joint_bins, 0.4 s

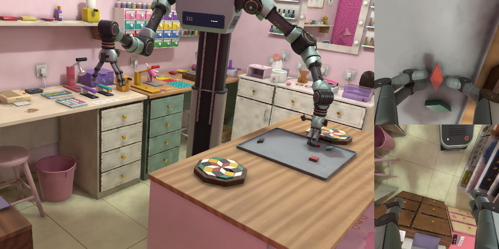R joints 29 7 85 7 -114 -91, 552 -282 242, 0 0 -100, 0 100 0, 126, tips 0 -75 146, 12 74 147, -12 74 147. L joints -29 55 62 73 -48 -44, 194 647 15, 0 1 -100, -97 23 0, 31, tips 0 24 129, 12 -23 131, -12 -23 131. Torso joints 931. Base. Camera 1933 638 629, -88 -33 -33, -37 92 8

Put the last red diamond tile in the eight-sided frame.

128 128 128 128 128 128 255 128 128 128 128 128 128 128 128 128 128 128 128 128 128 128 35 128 122 128 128 134 128 128 134 128 128 128 128 128
